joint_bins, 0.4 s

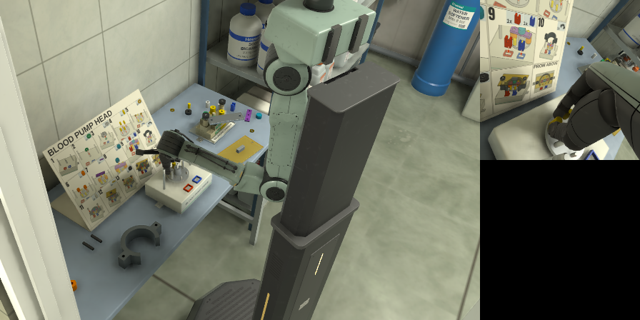R joints -41 -10 121 -39 -100 72, 419 128 99, 4 0 -100, 75 -67 3, 0, tips 20 43 148, 22 70 150, 8 54 76, -14 52 67. Torso joints 783. Base. Camera -563 803 1257, 51 -53 -68, -66 -75 10

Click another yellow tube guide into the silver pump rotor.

128 129 130 128 126 126 8 129 125 128 128 132 128 128 128 128 128 128 128 128 128 128 128
